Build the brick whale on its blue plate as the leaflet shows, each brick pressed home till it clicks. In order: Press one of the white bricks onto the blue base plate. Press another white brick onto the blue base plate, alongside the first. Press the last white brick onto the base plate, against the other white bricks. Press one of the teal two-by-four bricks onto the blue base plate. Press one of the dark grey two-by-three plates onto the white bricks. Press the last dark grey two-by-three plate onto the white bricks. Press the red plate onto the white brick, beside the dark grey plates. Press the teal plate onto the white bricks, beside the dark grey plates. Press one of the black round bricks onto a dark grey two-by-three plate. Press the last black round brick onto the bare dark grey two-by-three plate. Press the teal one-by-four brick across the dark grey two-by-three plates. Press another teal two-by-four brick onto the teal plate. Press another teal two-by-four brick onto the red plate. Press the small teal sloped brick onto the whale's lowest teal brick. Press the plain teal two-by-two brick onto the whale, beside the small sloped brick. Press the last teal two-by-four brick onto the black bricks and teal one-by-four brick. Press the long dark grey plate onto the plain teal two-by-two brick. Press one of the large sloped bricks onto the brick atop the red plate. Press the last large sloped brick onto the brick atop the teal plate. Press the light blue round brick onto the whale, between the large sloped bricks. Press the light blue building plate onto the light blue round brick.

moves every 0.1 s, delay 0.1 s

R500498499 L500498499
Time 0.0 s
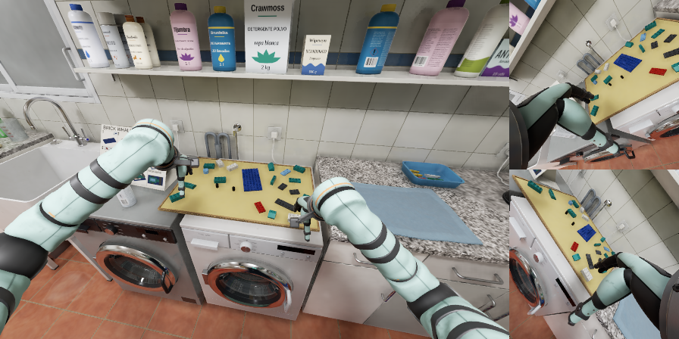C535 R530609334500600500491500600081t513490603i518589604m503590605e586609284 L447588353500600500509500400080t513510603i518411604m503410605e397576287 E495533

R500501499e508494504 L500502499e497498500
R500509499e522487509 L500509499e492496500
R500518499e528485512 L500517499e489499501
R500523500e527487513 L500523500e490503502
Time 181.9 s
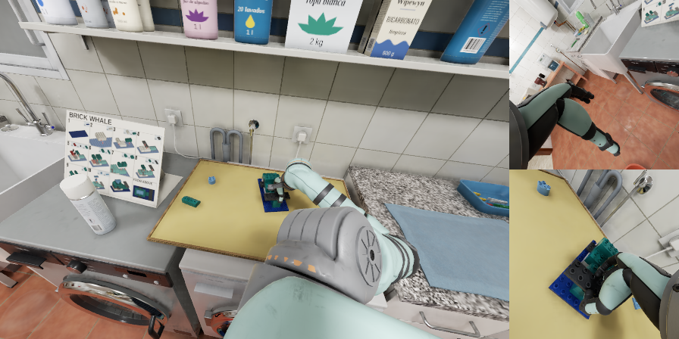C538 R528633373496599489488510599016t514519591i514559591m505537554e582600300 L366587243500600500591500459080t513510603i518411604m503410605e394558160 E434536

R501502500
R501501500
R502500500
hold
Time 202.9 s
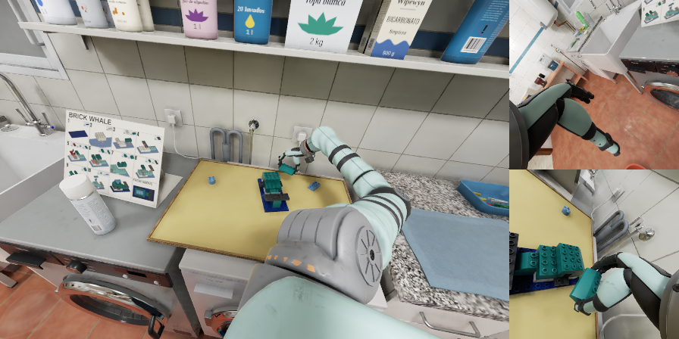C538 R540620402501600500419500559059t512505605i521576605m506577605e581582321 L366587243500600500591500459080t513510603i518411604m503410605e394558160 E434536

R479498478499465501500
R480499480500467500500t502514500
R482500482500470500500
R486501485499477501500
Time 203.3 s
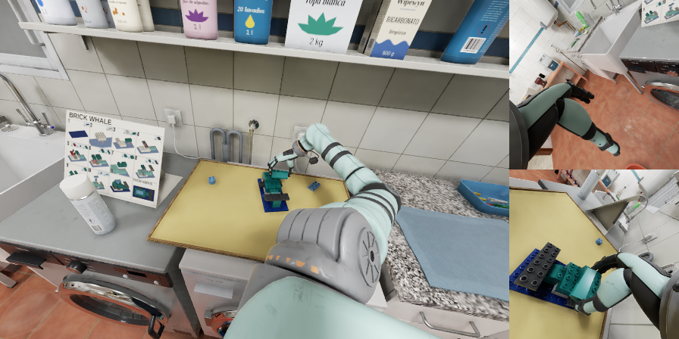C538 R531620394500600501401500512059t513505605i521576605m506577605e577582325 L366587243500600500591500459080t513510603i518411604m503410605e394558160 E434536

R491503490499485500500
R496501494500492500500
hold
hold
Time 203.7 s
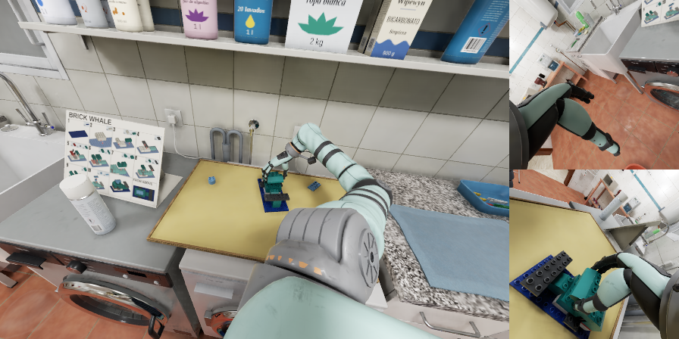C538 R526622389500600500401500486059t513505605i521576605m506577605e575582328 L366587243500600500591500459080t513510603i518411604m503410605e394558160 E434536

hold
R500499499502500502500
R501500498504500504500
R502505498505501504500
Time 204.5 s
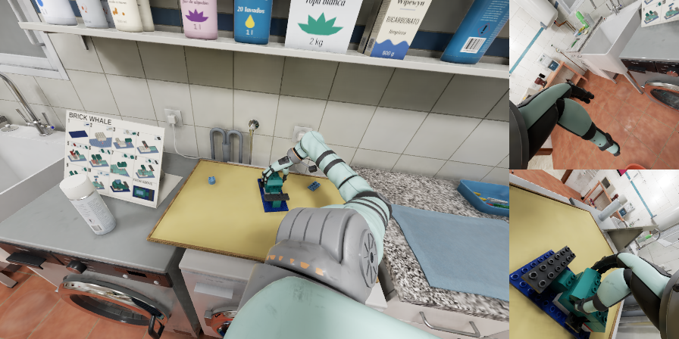C538 R526626389493599508401494486059t513505605i521576605m506577605e575589324 L366587243500600500591500459080t513510603i518411604m503410605e394558160 E434536

R500504500
R499501499
R499499498
R499499498
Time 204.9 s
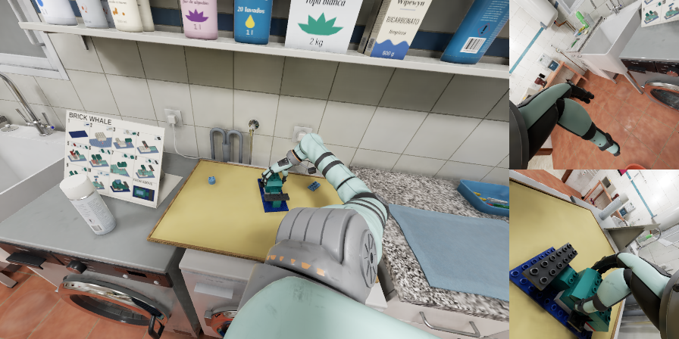C538 R526628390493599508401494486059t513505605i521576605m506577605e575590324 L366587243500600500591500459080t513510603i518411604m503410605e394558160 E434536

hold
hold
R500498499t502511500i499494500m500497500
R500497499t501504500i500498500m500499500
Rt500499500i500501500m500501500
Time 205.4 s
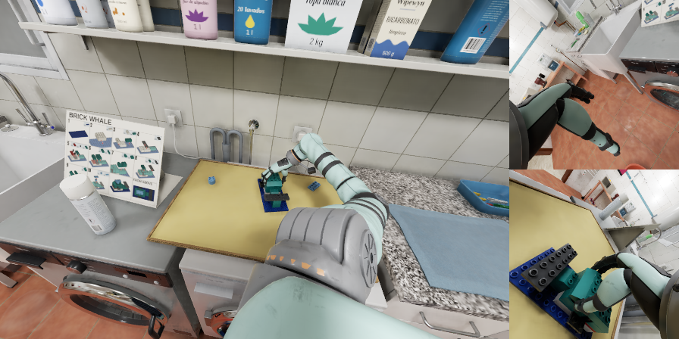C538 R526628390493599508401494486059t514505605i520577605m506577605e574590324 L366587243500600500591500459080t513510603i518411604m503410605e394558160 E434536

Rt499499500i500501500m500501500
Rt499498500i500502500m500502500
R501496498t500498500i500502500m500503500
R501486498t500496500i500504500m500504500
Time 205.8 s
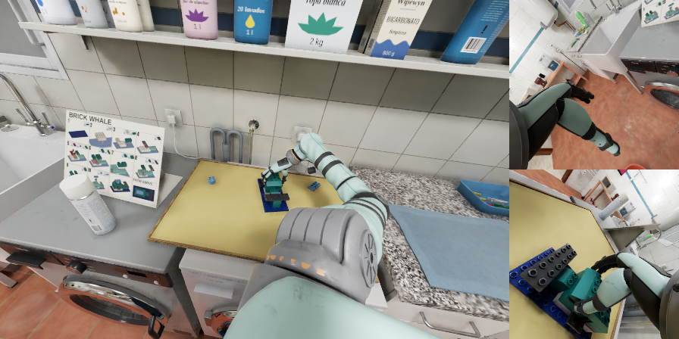C538 R526628390493599508401494486064t513502605i521579605m506579605e575590324 L366587243500600500591500459080t513510603i518411604m503410605e394558160 E434536

R505477499499500498500t500496500i500503500m500502500
R520482501496500492500
R531493501493500488500t500498500
R523500500495500491500
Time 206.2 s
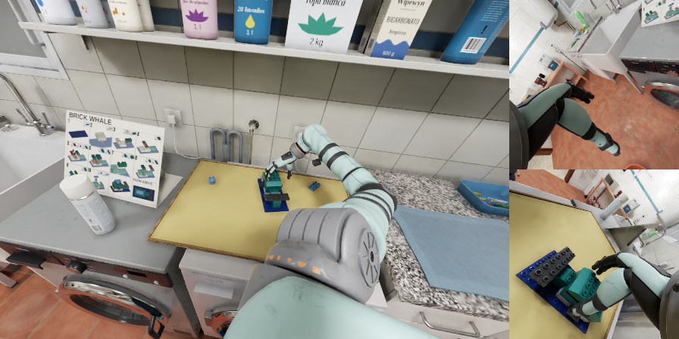C538 R532621390501600504401502486071t513498605i521582605m506581605e577583326 L366587243500600500591500459080t513510603i518411604m503410605e394558160 E434536

R510505499498500496500
R503510499
R501512499
R502514497
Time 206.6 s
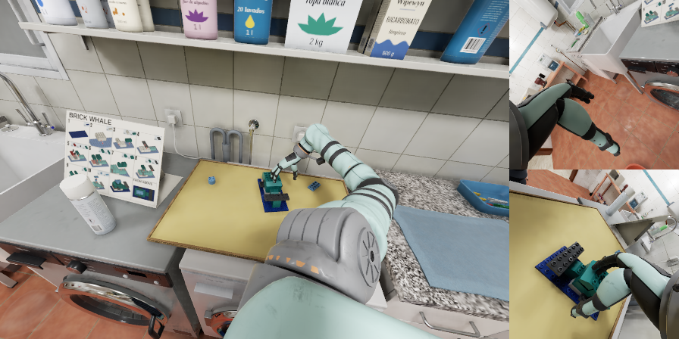C538 R536624391506600501401506486071t513497605i521582605m506580604e577580327 L366587243500600500591500459080t513510603i518411604m503410605e394558160 E434536

R503517497m500502502
R504516499m501504503
hold
hold
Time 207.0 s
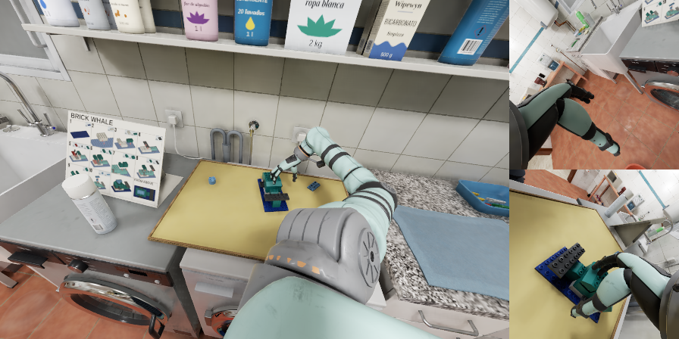C538 R536625391503600502401503487070t513497605i521582605m504579602e577583328 L366587243500600500591500459080t513510603i518411604m503410605e394559162 E434536

R503509502m502505505
R502502503m503506505
R501497502m503507505
R500495501
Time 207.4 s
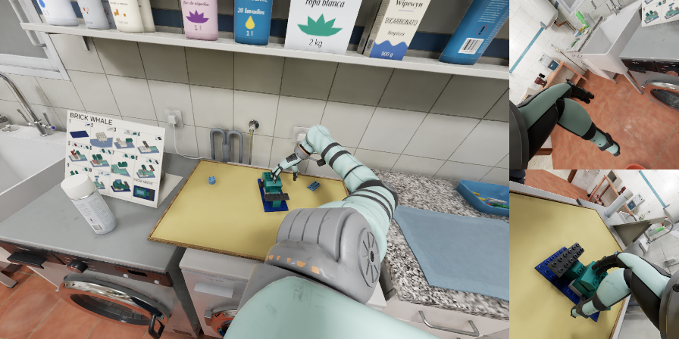C538 R536624391504600501401504487071t513497605i521582605m506580605e577581327 L366587243500600500591500459080t513510603i518411604m503410605e394559161 E434536

R500495500
Rm499503500
hold
Rm498500499
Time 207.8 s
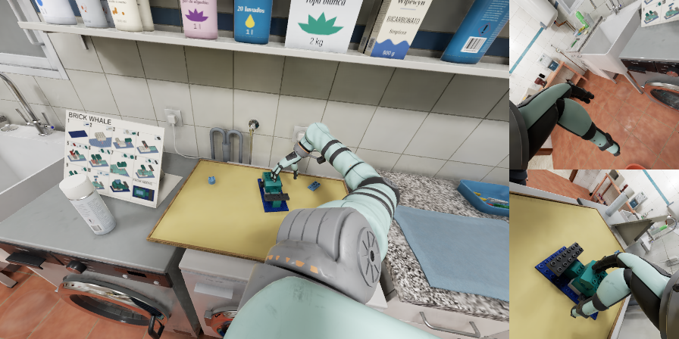C538 R536622390507600501401507486074t513497605i521582605m507585608e577579327 L366587243500600500591500459080t513510603i518411604m503410605e394558160 E434536

Rm499498499
Rt500498500i499502500m499499498
R501497499m500499498
R498495499
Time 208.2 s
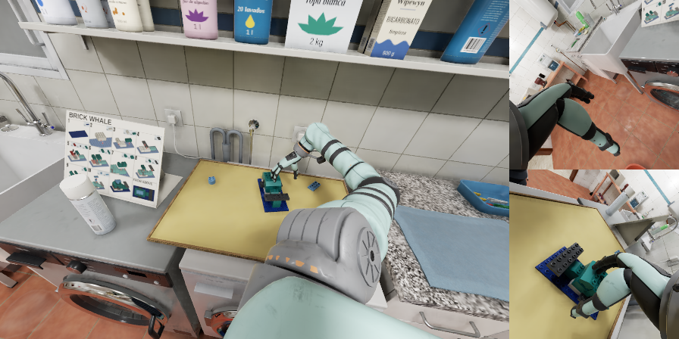C538 R536622390507600501401507486075t513496605i520583605m506584606e577579327 L366587243500600500591500459080t513510603i518411604m503410605e394558160 E434536

R489495498499500502500
R480495498498500503500
R475497498498500504500
R477499498498500504500e491507506
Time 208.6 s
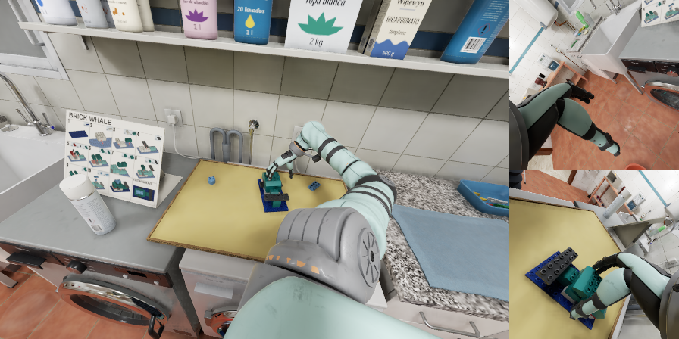C538 R530621390504600499401504486076t513495605i520584605m506584605e576579329 L366587243500600500591500459080t513510603i518411604m503410605e394558160 E434536

R487501498e493508504
R497504498
R501509498
R501512499
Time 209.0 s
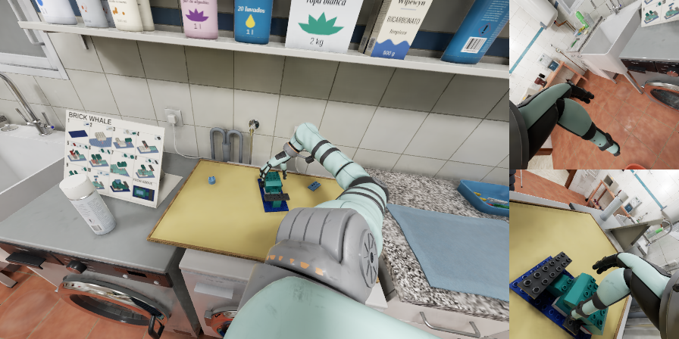C538 R525623390501600497401501486076t513495605i520584605m506584605e574582330 L366587243500600500591500459080t513510603i518411604m503410605e394558160 E434536

R500512499
R500509499
R501503499500500500500
hold
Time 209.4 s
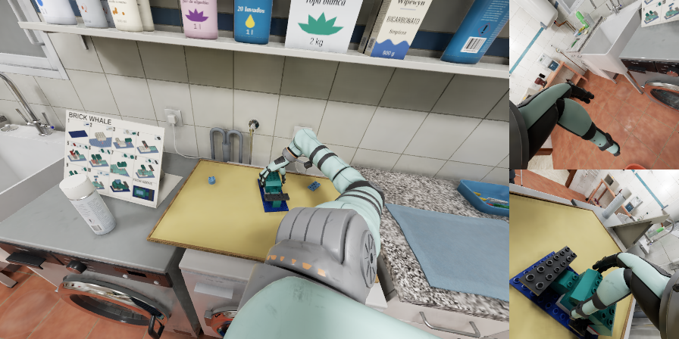C538 R525628390501600497401501486076t513495605i520584605m506584605e572585329 L366587243500600500591500459080t513510603i518411604m503410605e394558160 E434536

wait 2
Ri500499500m500499500
Rt500504499i500494500m500494500
hold
Rt500504499i500495500m500494500
Rt499505500i500495500m500495500
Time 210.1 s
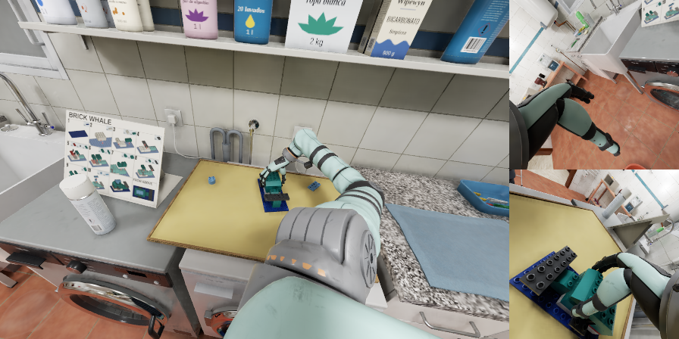C538 R525628390501600497401501486068t513499604i520579605m506579605e572585329 L366587243500600500591500459080t513510603i518411604m503410605e394558160 E434536

Rt499507500i500494500m500495500
Rt500507500i500494500m500495500
Rt500503500i500499500m500499500
Rt500508501i500497501m500497500
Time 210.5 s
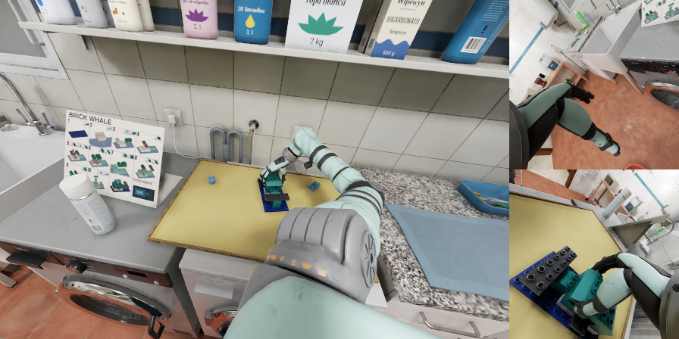C538 R525628390501600497401501486060t513502604i520575605m506575605e572585329 L366587243500600500591500459080t513510603i518411604m503410605e394558160 E434536

Rt501514501i500494501m500495500
Rt501516500i500492500m500493499
hold
hold
hold
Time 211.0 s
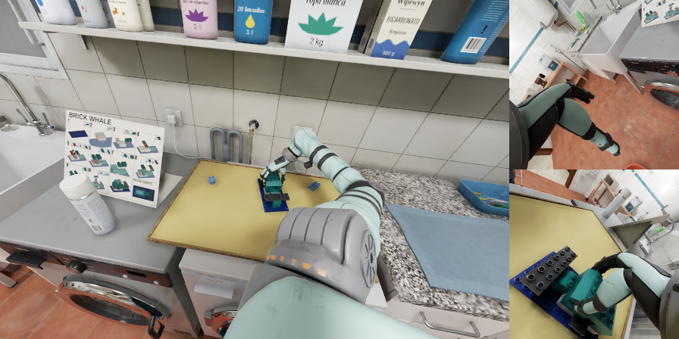C538 R525628390501600497401501486059t513503605i520575605m506575605e572585329 L366587243500600500591500459080t513510603i518411604m503410605e394558160 E434536

R502499499m499493500
R504500499
hold
R501499499
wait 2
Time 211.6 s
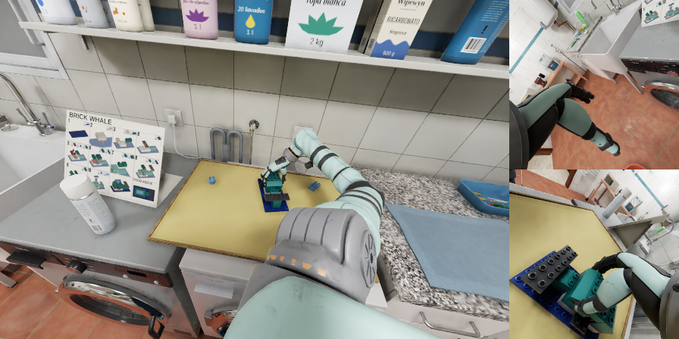C538 R526628390501600497401501486059t513504605i520575605m505575605e572585329 L366587243500600500591500459080t513510603i518411604m503410605e394558160 E434536

R501498499t500507500i500496500m500496500
R501497499t500499500i500499500m500499500
Ri500501500m500501500
Rt500499500i500502500m500502500
Rt500499500i500503500m500503500
R500495498t500498500i500503500m500503500
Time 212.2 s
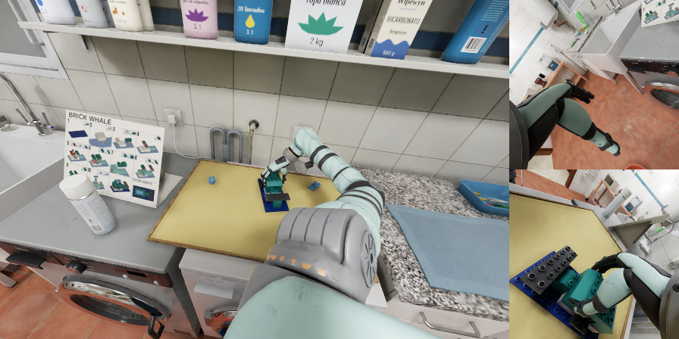C538 R526628390501600497401501486063t513502604i520577605m506577605e572585329 L366587243500600500591500459080t513510603i518411604m503410605e394558160 E434536

R501485498t500495500i500505500m500504500
R505476499501501499500t500496500i500503500
R520482499502500497500
R533492498503500495500
